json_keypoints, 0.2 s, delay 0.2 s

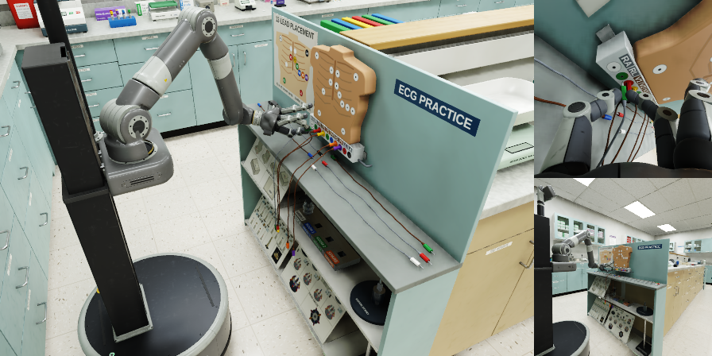R 710 63 861, 83 -53 -19, -11 -49 86, 4, tips 0 -14 175, 30 113 167, 0 14 177, -30 126 155. Base. Camera 4 -1159 1580, 33 76 -56, 91 -42 -2
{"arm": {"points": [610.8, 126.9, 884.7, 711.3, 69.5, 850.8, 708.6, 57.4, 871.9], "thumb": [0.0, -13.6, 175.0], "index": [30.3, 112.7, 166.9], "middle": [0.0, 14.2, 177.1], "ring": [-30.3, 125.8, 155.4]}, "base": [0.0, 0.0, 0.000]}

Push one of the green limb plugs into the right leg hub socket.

{"arm": {"points": [614.2, 127.7, 884.5, 714.4, 69.1, 852.6, 712.2, 59.3, 869.8], "thumb": [0.0, 11.9, 161.1], "index": [30.3, 117.3, 163.0], "middle": [0.0, -26.7, 152.2], "ring": [-30.3, 125.5, 155.9]}}
